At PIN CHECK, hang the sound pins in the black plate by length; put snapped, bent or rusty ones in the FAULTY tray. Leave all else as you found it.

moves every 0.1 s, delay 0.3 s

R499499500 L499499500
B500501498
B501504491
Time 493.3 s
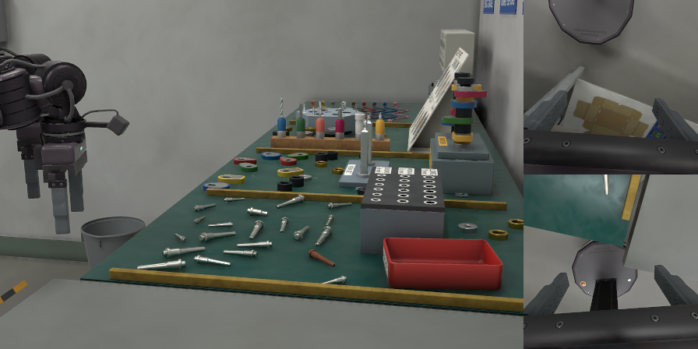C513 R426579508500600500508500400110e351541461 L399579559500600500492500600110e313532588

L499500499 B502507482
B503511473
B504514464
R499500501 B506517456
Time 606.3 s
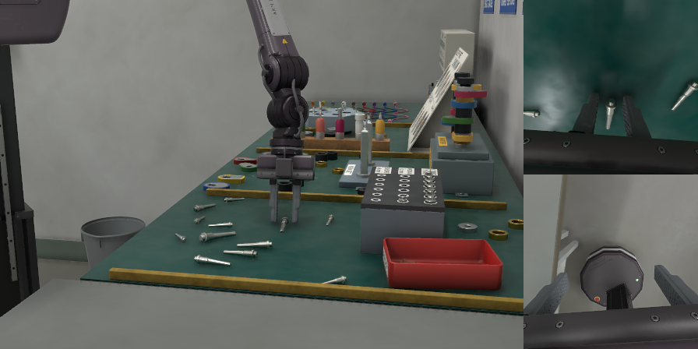C513 R381579451500600500401500487110e331540524 L514600570496597475599500486030e495466619

hold
hold
hold
hold
hold
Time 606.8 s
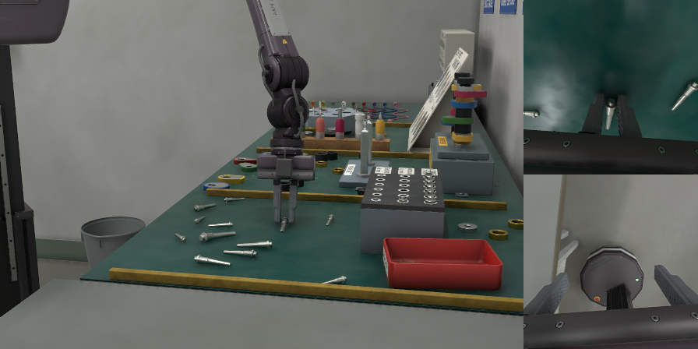C513 R381579451500600500401500487110e331540524 L514600570496597475599500486014e495466619

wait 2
L500493500500503496500
L501487499501506492500
L503482498503509489500
L507478496503510487500
L510477494504511486500
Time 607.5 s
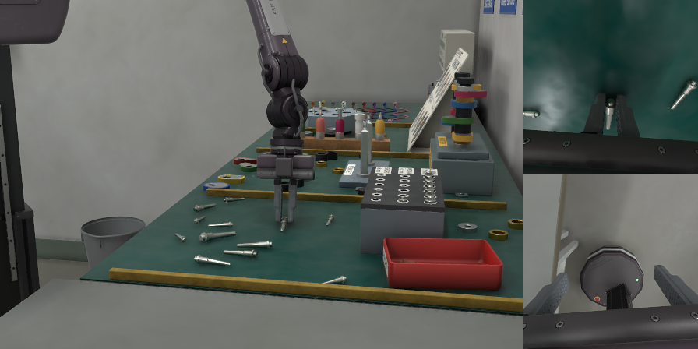C513 R381579451500600500401500487110e331540524 L514599570498597475599498484013e495465619

L512479492505511486500
L513480491505511486500
L514481491505511486500
L515482491506510487500
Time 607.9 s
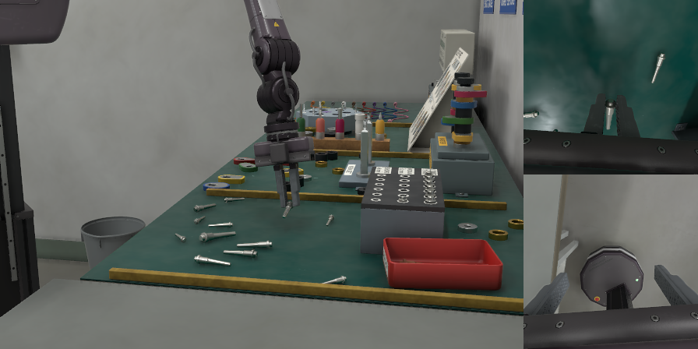C513 R381579451500600500401500487110e331540524 L518589568515597479592479467013e492459622

L516482491506510487500
L516483490507510487500
L516483490508510487500
L516484489508510487500
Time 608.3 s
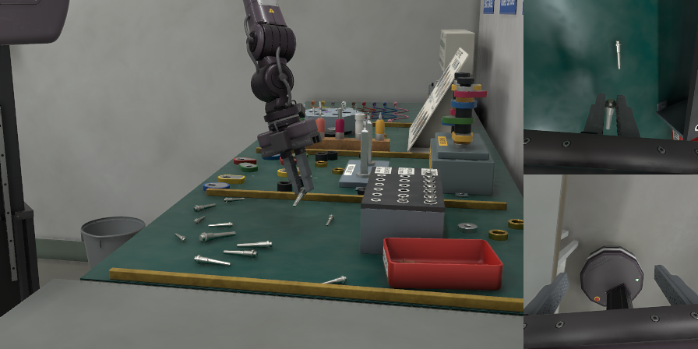C513 R381579451500600500401500487110e331540524 L525582564529594483581466452013e492457623

L516485490508510487500
L517485490508510487500
L517485490509509488500
L518485490510509488500
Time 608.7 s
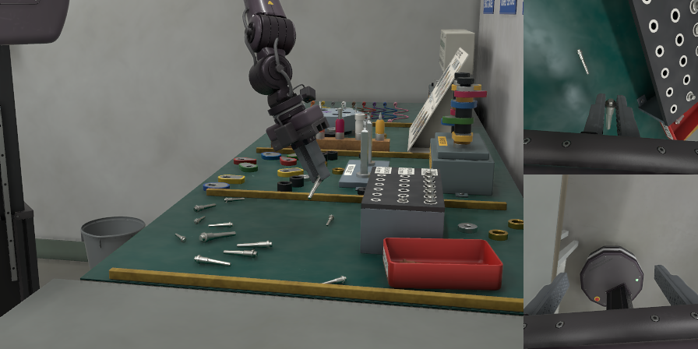C513 R381579451500600500401500487110e331540524 L533574559547587488562457434013e493459622

L518486489510509488500
L518487488510508488500
L518487489511508487500
L518487489512507488500
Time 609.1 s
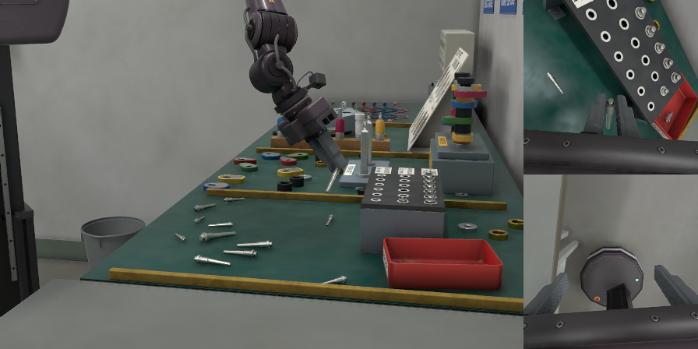C513 R381579451500600500401500487110e331540524 L542568554561579492543458420013e495463619

L518488489511507488500
L519488488511507488500
L519490488512507488500
L519491488513506489500
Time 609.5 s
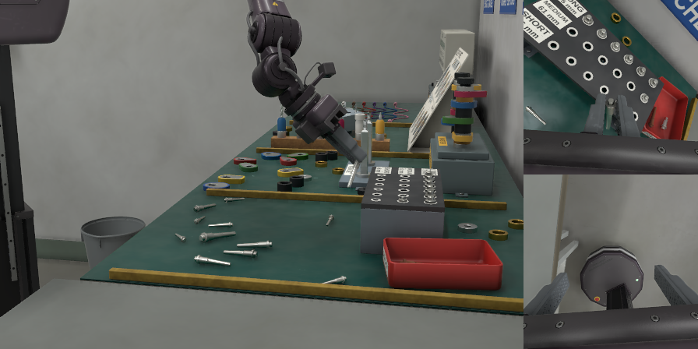C513 R381579451500600500401500487110e331540524 L551563549574567497526467410013e497468616

L519493488513506489500
L520496487513506489500
L519500489513505489500e505516483
L512504492511504490500e505514481
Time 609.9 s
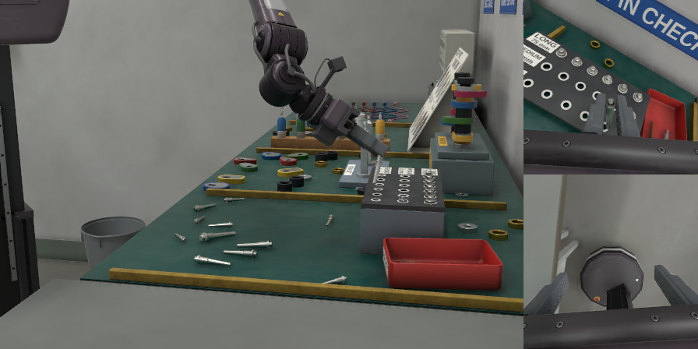C513 R381579451500600500401500487110e331540524 L560559543584554500512481403013e498474611

L506506495509503492500
L501504499
hold
hold
